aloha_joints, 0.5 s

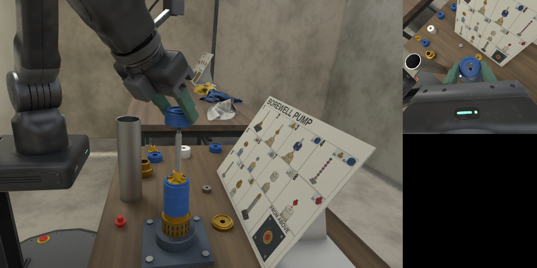R joints 55 38 61 39 88 77, 450 -395 1012, 46 45 -77, 69 -72 0, 51. Torso joints 387. Base. Camera 406 -839 1129, 18 92 -33, 98 -17 6
[0.957, 0.671, 1.071, 0.689, 1.535, 1.349, 0.46, 0.387, 0.000, 0.000, 0.000]

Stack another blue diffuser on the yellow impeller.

[0.957, 0.707, 1.116, 0.692, 1.474, 1.297, 0.37, 0.387, 0.000, 0.000, 0.000]
